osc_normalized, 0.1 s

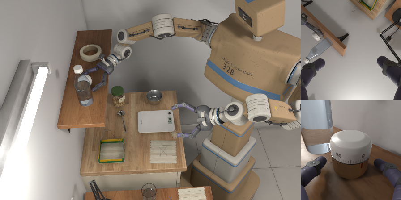R 622 -493 1357, 96 -2 -27, -2 -100 0, 80, tips 0 -50 146, 0 47 147. L 569 -6 1427, 32 -79 -52, 38 61 -70, 88, tips 0 53 147, 0 -52 147. Camera 1166 431 2322, -50 -48 -73, -68 74 -2

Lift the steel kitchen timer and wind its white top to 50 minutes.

[0.014, 0.004, -0.005, 0.000, 0.000, 0.000, -0.15, 0.000, 0.023, 0.000, 0.000, -0.046, -0.003, 0.000, 0.000, 0.000, 0.000, 0.000, 0.000, -0.41, 0.000, 0.000, 0.000, 0.000, 0.000, 0.000]
